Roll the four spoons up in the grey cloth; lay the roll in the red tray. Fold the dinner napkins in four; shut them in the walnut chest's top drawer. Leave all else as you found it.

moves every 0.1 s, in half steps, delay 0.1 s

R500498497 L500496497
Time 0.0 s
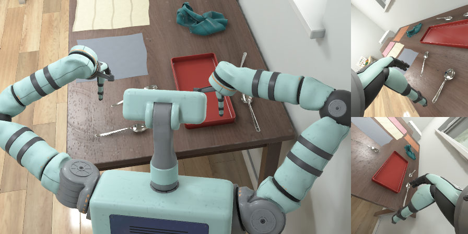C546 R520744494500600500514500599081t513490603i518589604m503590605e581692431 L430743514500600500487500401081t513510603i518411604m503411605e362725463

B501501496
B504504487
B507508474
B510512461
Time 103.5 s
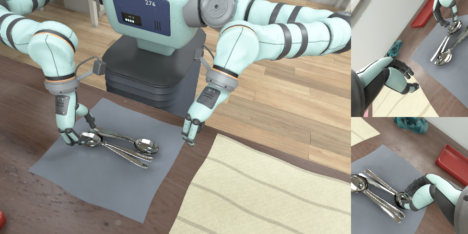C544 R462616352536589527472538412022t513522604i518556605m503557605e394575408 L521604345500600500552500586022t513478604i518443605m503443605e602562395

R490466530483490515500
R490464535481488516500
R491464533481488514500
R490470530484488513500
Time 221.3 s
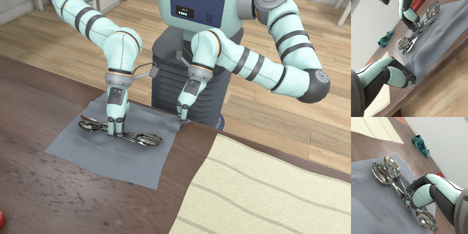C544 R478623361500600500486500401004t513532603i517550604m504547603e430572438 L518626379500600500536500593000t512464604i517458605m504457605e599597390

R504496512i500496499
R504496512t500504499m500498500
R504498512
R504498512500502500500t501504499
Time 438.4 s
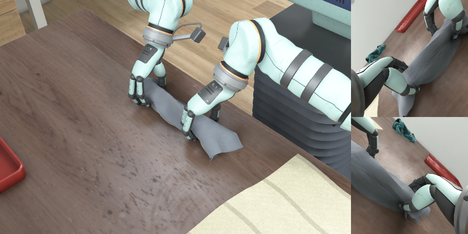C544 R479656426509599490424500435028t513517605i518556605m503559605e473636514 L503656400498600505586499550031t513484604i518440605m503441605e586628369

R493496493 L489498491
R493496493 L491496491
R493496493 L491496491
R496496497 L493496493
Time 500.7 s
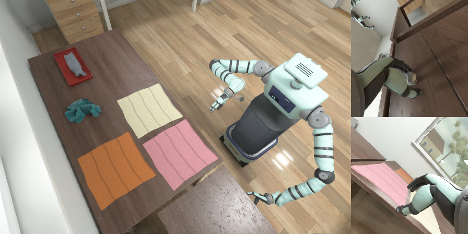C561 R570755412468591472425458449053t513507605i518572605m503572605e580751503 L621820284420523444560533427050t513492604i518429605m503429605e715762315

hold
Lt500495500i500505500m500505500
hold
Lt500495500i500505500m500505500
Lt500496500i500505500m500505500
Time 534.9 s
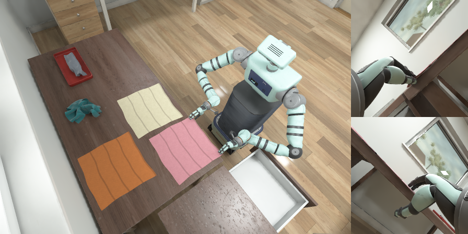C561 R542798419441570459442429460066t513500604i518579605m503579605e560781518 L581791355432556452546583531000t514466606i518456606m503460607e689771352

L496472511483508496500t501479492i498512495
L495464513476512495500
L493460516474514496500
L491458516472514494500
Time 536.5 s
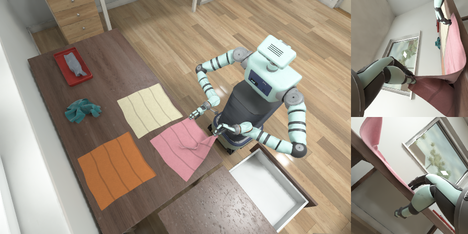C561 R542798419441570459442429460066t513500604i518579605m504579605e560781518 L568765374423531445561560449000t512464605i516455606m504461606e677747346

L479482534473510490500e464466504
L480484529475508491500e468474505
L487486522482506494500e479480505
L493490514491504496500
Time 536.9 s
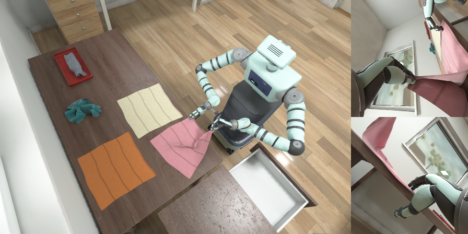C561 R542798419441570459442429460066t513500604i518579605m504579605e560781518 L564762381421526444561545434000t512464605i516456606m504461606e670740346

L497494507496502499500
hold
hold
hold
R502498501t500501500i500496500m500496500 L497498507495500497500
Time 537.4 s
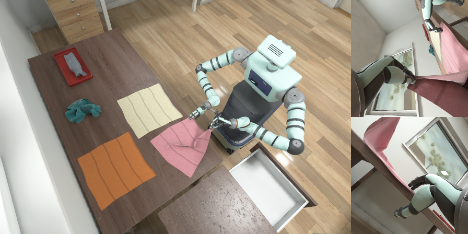C561 R542798419441570459442429460066t513500604i518579605m504579605e560781519 L563761382421525445560542432000t512464605i516456606m504461606e668738347

R502494501t500507500i500492500m500492500 L493498514489502496500
R500488502t500512500i500488500m500488500 L487498524482504494500
R502482501t500505500i500497500m500495500 L481498533475506491500
R502478501t500505500i500496500 L476498538471506488500
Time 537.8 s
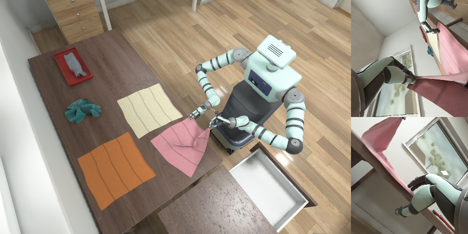C561 R542797419442570460442429460055t513506605i518573605m504573605e560780519 L561761385421523444561535428000t512463605i516456606m504461606e665737348

R502476501t500501500i500498500m500498500 L476498540469506489500e451468519
R501474506t500504500i500495500m500495500e490484500 L476498538471506488500e452466523
R500474510502498500500t500504500i500496500e487480507 L478500536470506486500e454468525
R495472524503496497500t500504500m500499500 L479504536472506486500e458468524
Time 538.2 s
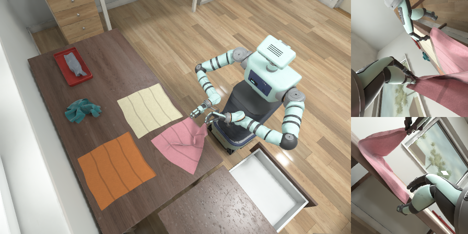C561 R542792420442571460442429460046t513510605i518568605m504569605e559779519 L555762393420517443559512420000t512463605i516456606m504461606e655731352

R492472535503496495500t500509499i500494499m500498499 L481508533476506487500e459472526
R488468546503496495500t500501500i500499500m500499500 L482508531478504487500
R485468553505496495500 L484510526478502485500
R486468555505494495500e487446560 L484512528478504485500
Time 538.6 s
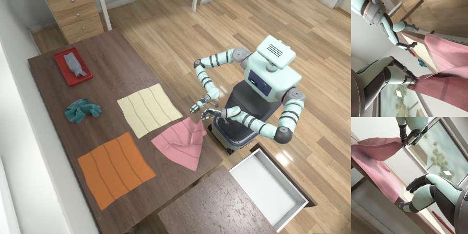C561 R540787427445573460441432456036t513516604i518563605m504566605e556773527 L550763400419514443556490418000t512463605i516456606m504461606e646724357

R485468553504494493500t500498500e489438560 L486512528480504484500
R483468553504494493500e495436561 L485512526480504484500
R481468552504494493500e500434562 L484514526478504485500
R477472551506494492500e505430558 L485518526476504483500
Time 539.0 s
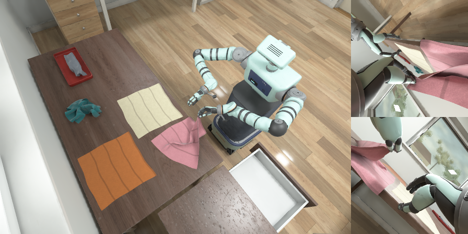C561 R537780439451577460440437451040t513513604i518565605m504566605e554760541 L546767406419514443551471419000t512463605i516456606m504461606e638718365

R472474549508492492500e511424557 L485522526475504481500
R470474548508492492500e516426552 L485526526475504481500
R470476546506492492500e519428547 L485530526476504483500
R474480539506492492500e520440532 L487532524480504486500
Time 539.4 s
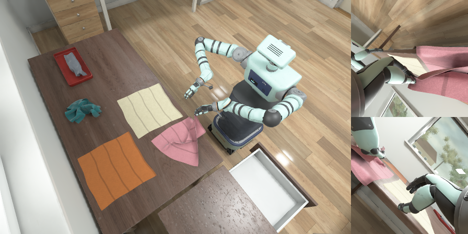C561 R531775450458582462439443444040t513513604i518565605m504566605e556743554 L542772411419514443543449426000t512463605i516456606m504461606e630712376

R478482530509494494500 L488530521485502489500
R486484520507498496500 L491524516490500492500
R494490512503500497500 L497520513
L499508506
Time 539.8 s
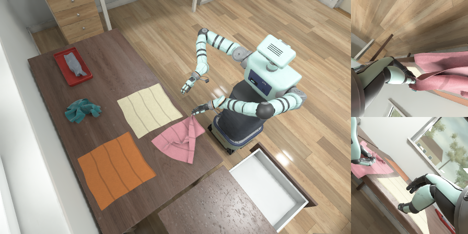C561 R525772457464586464439449439040t513513604i518565605m504566605e560732560 L539779416419513443537437432000t512463605i516456606m504461606e624712386

hold
hold
hold
hold
L504496499
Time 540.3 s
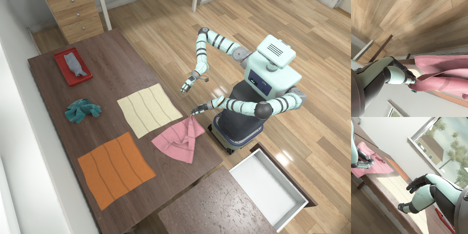C561 R525772458464587465439450439040t513513604i518565605m504566605e561731561 L539781417419514443537436432000t512463605i517456606m504461606e623713386

L505496497
hold
R504496499
hold
hold
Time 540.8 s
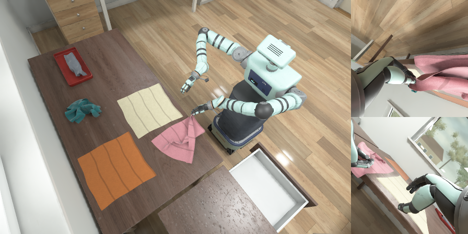C561 R525772457464587465439450439040t513513604i518565605m504566605e561731561 L539781417419514443537436432000t512463605i517456606m504461606e623713386

R508504498497502503500 L505490497
R514510497493504506500 L508482492502500501500
R523518493490504510500 L513472487507500504500
R532526487486506518500 L516464480510498508500
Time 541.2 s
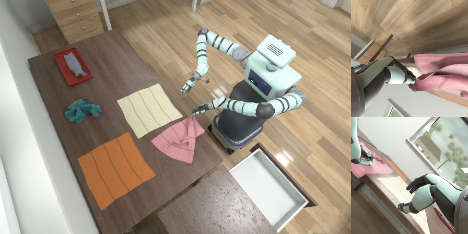C561 R527774457461584462439446442040t513513604i518565605m504566605e560734560 L540778416419514443537438431000t512463605i517456606m504461606e624712385

R534532478484508520500 L517464478517498512500
R534536472484508518500 L519466477522496515500
R533536466482506519500 L519468475522496517500
R531532464484506520500e505598460 L519470475522496517500e531520456
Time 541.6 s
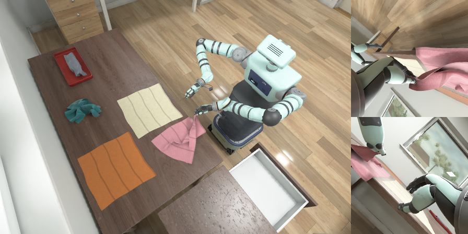C561 R533781451448573455445431453040t513513604i518565605m504566605e559751557 L543771411419514443545452425000t512463605i516456606m504461606e631712375

R528530463486506518500e508586453 L519474475524496517500e531522458
R525526459487506515500e512578452 L519476475522496517500
R523524458489506515500e513570450 L519480475522496515500
R519522457489504515500e513560450 L521482475520496516500
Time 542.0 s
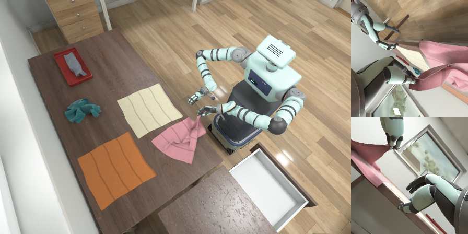C561 R538788443437560451453420463040t513513604i518565605m504566605e561771547 L547766405419514443552472419000t512463605i516456606m504461606e638716366

R516522455489504515500e515552447 L521484475520496516500
R516522455491504512500 L519484475520498516500
R517520457491504512500 L519484475520498514500
R515518460493504512500 L521484475520496514500
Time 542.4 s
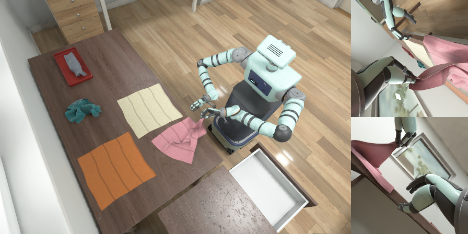C561 R541793433429549449460413471040t513513604i518565605m504566605e565783536 L551763399419514443556491418000t513463605i516456606m504461606e646723358

R510512463494502510500 L521488475522496513500
R503508469495500505500 L519492475521496512500
R496502474 L519494475521496510500
R491498479 L519494475520496508500
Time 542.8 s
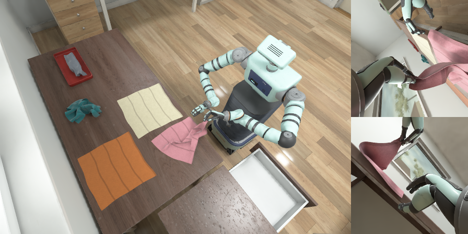C561 R543796425426543448465410476040t513513604i518565605m504566605e568790527 L555762394419516443559509419000t513463605i516456606m504461606e654729353

R489498480500500500500e492496475 L519496477520496508500
R491498479e492494475 L521496477521494510500e528520487
R491496479e495496477 L521496475521494510500
R491496479e497498476 L519494475520496508500
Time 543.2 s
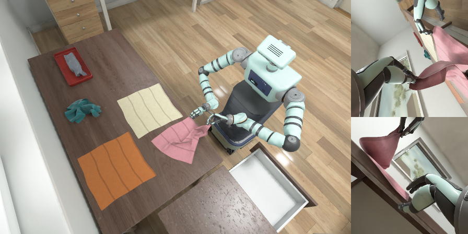C561 R540796420426542448465409476040t513513604i518565605m504566605e567789522 L559761388420521443560526424000t513463605i516456606m504461606e661733349

R492498481e497498478 L517496478520496508500
R490498484 L516496480518496508500
R493498489 L513498485513498505500
R498496492 L508496490509498502500
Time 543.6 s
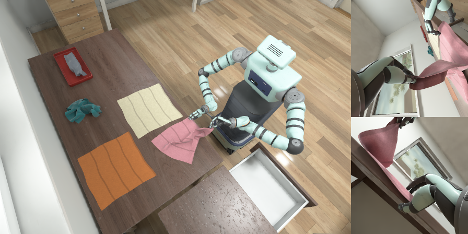C561 R538796415426543448465409476040t513513604i518565605m504566605e566789518 L563761383421525444561539431000t513463605i516455606m504462606e667737347

hold
L502496501500500502500
hold
hold
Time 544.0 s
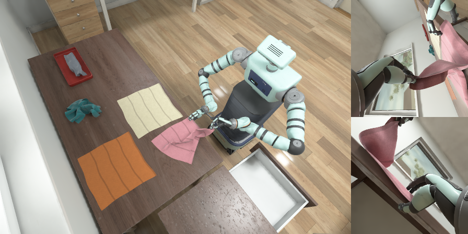C561 R538796415426543448465410476040t513513604i518565605m504566605e566789517 L563761382421525445561542432000t513463605i516455606m504462606e669738347

hold
hold
R499496502 L501498504
hold
hold
L500496502
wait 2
R503494503t500505500i500495500m500495500 L504498499502498501500
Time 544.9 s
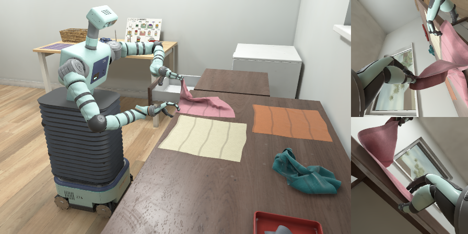C526 R501658601588543478541410490040t513513604i518565605m504566605e405650555 L509623642594525476511542590000t513463605i516455606m504462606e466600744

R496492500 L499500506496498503500
R496490500t500505500i500495500m500495500 L500500509493498505500
R495490502t500504500i500495500m500495500 L502500510490496506500
R495490502t500504500i500495500m500495500 L501502512490496506500
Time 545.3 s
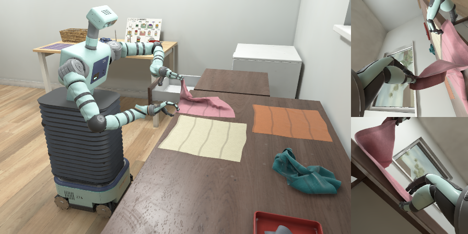C526 R501657601588543478541410490030t513518604i518560605m504561605e405650555 L509624643593527477509546588000t513463605i516455606m504462606e466601745

R497490501t500504500i500495500m500495500 L501502512490496506500
R497490501t500504500i500495500m500495500 L501502512490496506500
R496490500t500504500i500495500m500495500 L501502512490496506500
R495490502t500504500i500495500m500495500 L501502512490496506500
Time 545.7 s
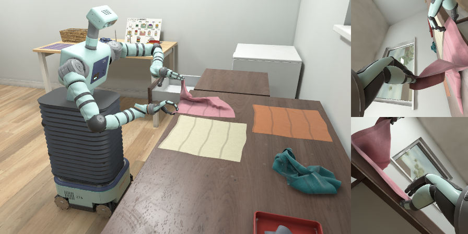C526 R500655601588543478541410490020t513522605i518554605m504554605e405650555 L510625646593530478503553585000t514463605i516455606m504462606e465604747

R495492502t500504500i500495500m500495500 L501502512490496506500
R496492500t500505500i500495500m500495500 L501502512490496506500
R496490500t500505500i500494500m500495500 L501502512488496505500e498508504
R496490500t500505500i500494500m500495500 L502502513488496505500e498506504
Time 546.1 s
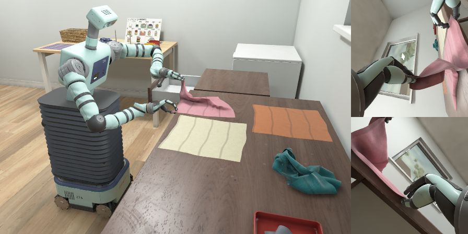C526 R500654601588543478541410490009t513527605i518548606m504548605e405650554 L511626648592533478498559580000t514463605i516455606m504462606e464607749

R496490500t500505500i500494500m500495500 L502502513490496506500e495510504
Rt499505500i500494499m500495500 L501502512490494506500
Rt499505500i500494498m500494500 L501502512490494506500
Rt500506499m500494499 L501502512490496506500
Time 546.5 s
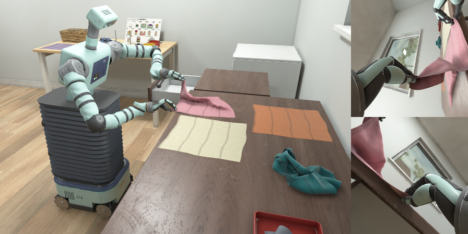C526 R499653601588543478541410490000t513531605i518543606m504543606e405650554 L511628651591535479492566575000t514462605i516455606m504462606e463609750

Rt500506499i499497499m500498499 L501502512490496506500
Rt501509497i499494498m500497498 L501502512490496506500
Rt501514495i498490496m500495497 L502502513490496506500
Rt502518493i498487494m500494496 L502502513490496506500
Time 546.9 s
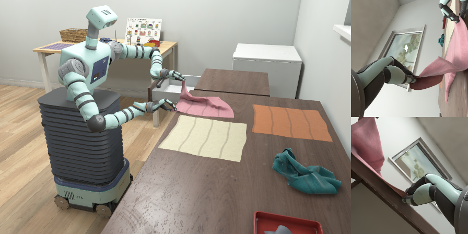C526 R499653601588543478541410490000t512531605i518542606m504542606e405650554 L512629654590538478487571570000t514462605i516455606m504462606e461611752

Ri498488495 L501500512490496506500
L500500509493496505500
Ri496490496 L499500506494498503500
hold
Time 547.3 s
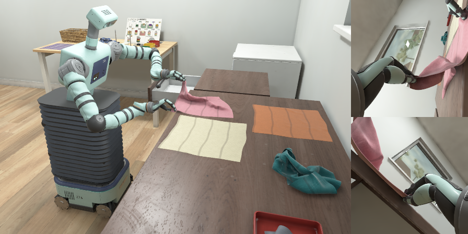C526 R499653601588543478541410490000t511534605i520538604m503541605e405650554 L513630656589541478482574564000t514462605i516455606m504462605e460613753

hold
hold
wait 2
R497496501e519480494
Re541452483
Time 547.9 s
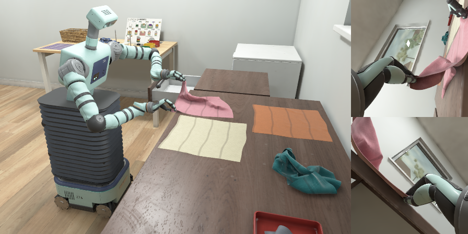C526 R499653601588543478541410490000t509534604i515539604m502542605e405650554 L513630656589541478482575564000t514462605i516455606m504462605e459613754

Re552434483
Re554428488
Re554426497
Re552428505
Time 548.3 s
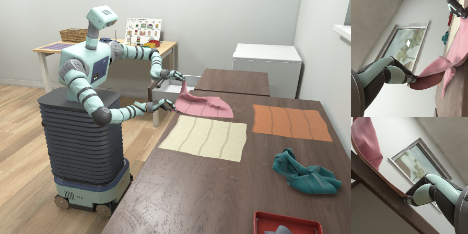C526 R499653601588542478541409490000t509534604i515539604m502542605e414637550 L513630656589541478482575564000t514462605i516455606m504462605e460613754

R498494499e544440507
R500492500e524466506 L498496504496498503500
R500488500501502503500e509484500 L499492506495496504500
R497480501502500505500 L500490509492494507500
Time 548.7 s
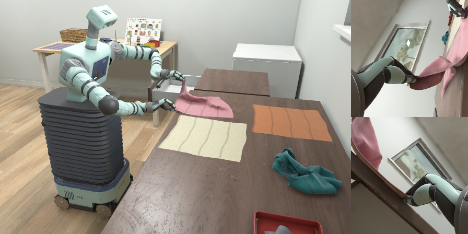C526 R499653601588542478541409490000t509534604i515539604m502542605e423625551 L513630657588541478480575563000t514462605i516455606m504462605e459614754

R497472501501500507500 L502488513488492510500
R497466501501500507500 L502486517484488512500
R497464501502500508500 L502486522481486515500e498504499
R497460501503500511500 L504484522481486515500
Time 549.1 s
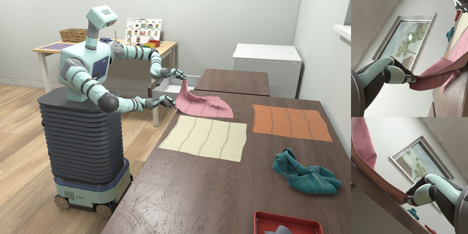C526 R499648601586547479545411489000t509534604i515539604m502542605e423621549 L513628660587546480471579554000t514462605i516455606m504462605e458614755

R497458501503500511500 L504482522481486515500
R497458501502500510500e506468494 L504482522478484516500
R498458499502500510500e506466494 L504484522478484516500
R499458502502500510500e505470496 L504484522480486516500
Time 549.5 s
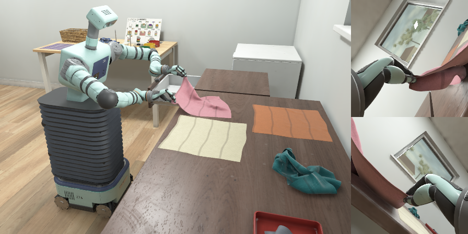C526 R499640601582554480552416487000t509534604i515539604m502542605e423615547 L515626665583553481456582538000t515462605i516454606m504463605e457615756

R498456504502502510500e504472497 L505480525483488516500
R494454508504502509500e506474501 L505474525485490515500
R491450513504502509500 L505468525489492512500
R491448518503504511500 L506464528493496512500
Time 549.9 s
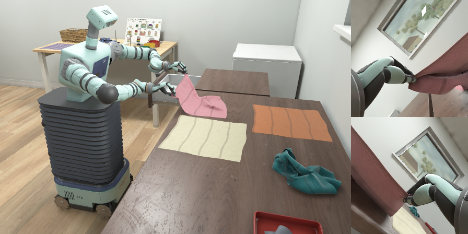C526 R498631603577560480558420485000t509534604i515539604m502542605e424608546 L516622670577560481443579522000t515462605i516454606m504463605e456614758

R490442524503504511500 L506456528498502512500
R487438529502504510500e522478523 L505450530501506512500
R485438533502504510500e526478528 L504448531503506511500
R484436534503506511500e527482530 L505444532504508509500
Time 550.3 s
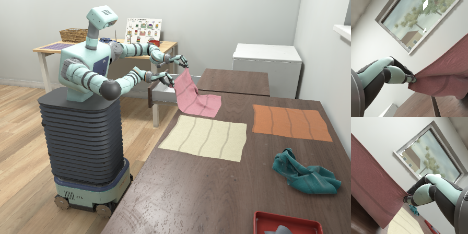C526 R496619608572567480564426482000t509534604i515539604m502542605e427605549 L517614676571567478436574520000t515462605i516454606m504463605e453604763

R485436533503506511500e529484536 L506446531504508509500
R485436533503506511500e528480537 L506444531506508510500
R483438532503506511500e527468539 L508446532506508510500
R483434532503504511500e524462540 L506446531504508509500
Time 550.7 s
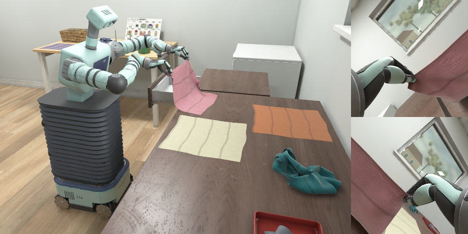C526 R493606616565573479570432477000t509534604i515539604m502542605e434601557 L518603682564573476432568526000t515462605i516454606m504463605e448591769

R484436534503504511500e524464544 L505446532503508511500
R483438536504506509500e519444544 L509444534506508510500
R485440537502506508500e509412539 L511446535506510510500
R485444542502506508500e499396540 L510448537504510509500
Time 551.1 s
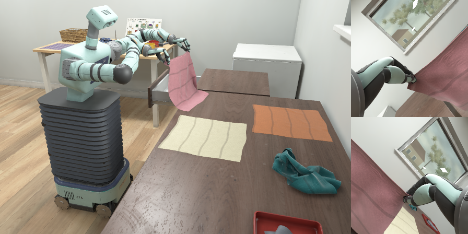C526 R490593624558579479574438473000t509533604i515539604m502542605e439590567 L520592689556579475428561533000t515461605i516454606m504463605e442582772

R484446546504506509500e489390546 L511452540505510507500
R485450549504506509500e484398551 L511454542506510506500
R484454551505506507500e480414555 L515454544504510505500
R485454553505506507500e477422560 L517456545505510507500
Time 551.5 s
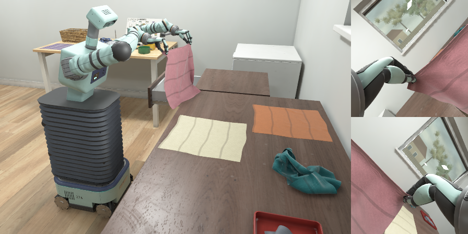C526 R488582634551583478577444468000t509533604i515539604m502542606e437566577 L522582697549583473427556540000t515461605i516454606m504463605e437577773

R489456555505506507500e474430566 L517458545505510507500
R489454555505506507500e469436567 L516454547506510506500
R486456552503506506500e472452565 L514456546506510506500
R487458550503506506500e480470564 L515458544506508506500
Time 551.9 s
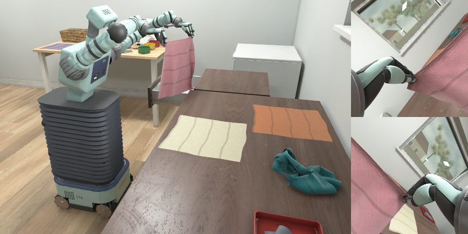C526 R485573647545587478578450463000t509533605i515539604m502542606e430549592 L526573707542587472428550548000t515461605i516454606m504463605e438576773

R489460546503506506500e487484559 L515462540506508506500
R491468538504504505500 L512468533505508503500
R492474528504504502500 L509474525504506502500
R493480517502502501500 L508482520504502502500
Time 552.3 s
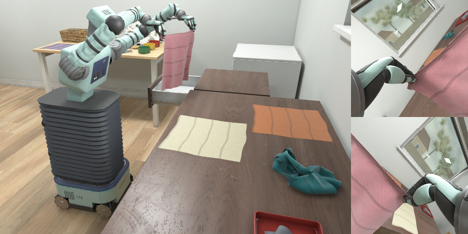C526 R483566658539589478579455458000t509533605i515539604m502542606e426543605 L528566715536589472430546554000t515461605i517454607m504463605e442576770

R494486508 L505488512
R496492500 L503494506503500499500
R497496496500502500500
R498496495
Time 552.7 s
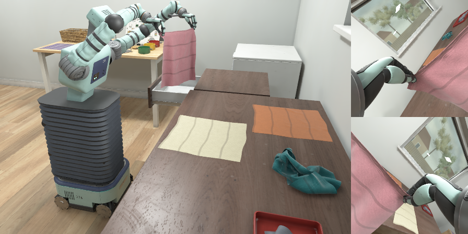C526 R483563661538590479579456457000t509533605i515540604m502542606e425542609 L529563718534590472430544556000t515461605i517454607m504463605e444575768

R498496495501500498500
hold
hold
hold
